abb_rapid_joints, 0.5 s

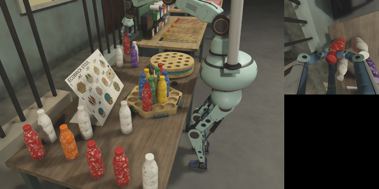R joints 18 58 44 1 52 -154, 721 -241 226, 31 -12 -94, -66 68 -30, 25, tips 0 -21 145, 19 12 145, -16 10 144. Torso joints 298. Base. Camera 4 1317 724, 30 -79 -54, -94 -33 -4
MoveAbsJ [18.0,58.0,44.4,1.3,52.3,-153.7], vmax, fine, tool0;
g_MoveTo 25.1;
Set_thumb [0.0,-20.9,145.1];
Set_index [18.6,11.7,145.1];
Set_middle [-16.2,9.6,144.1];
Set_torso [298.1];
Set_base [0.0,0.0,0.0];

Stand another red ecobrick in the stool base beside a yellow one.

MoveAbsJ [13.4,41.3,59.9,-1.2,53.7,-148.0], vmax, fine, tool0;
g_MoveTo 9.9;
Set_thumb [0.0,-6.9,139.1];
Set_index [1.6,-0.3,135.1];
Set_middle [-0.9,0.4,135.4];
